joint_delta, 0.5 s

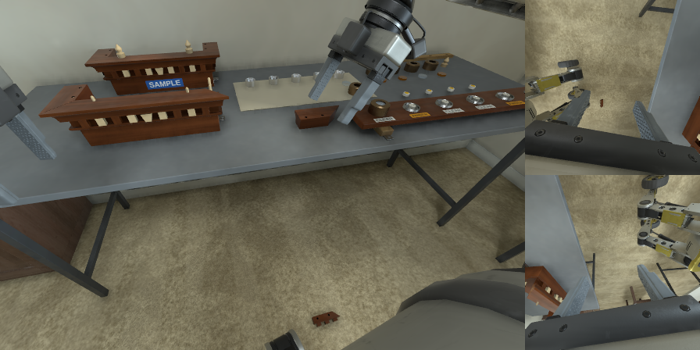R joints 133 72 -121 101 -51 84 117, 400 -291 1023, 0 48 -88, -100 0 0, 80. L joints 107 42 -89 101 -75 99 130, 431 170 1012, 0 0 -100, 94 -34 0, 72. Torso joints 347. Base. Head -24 46. Camera 114 -33 1221, 63 -28 -72, -41 -91 0

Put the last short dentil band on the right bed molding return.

R499498500499500499500500 L500502500502500500499500 B500500641 E501500
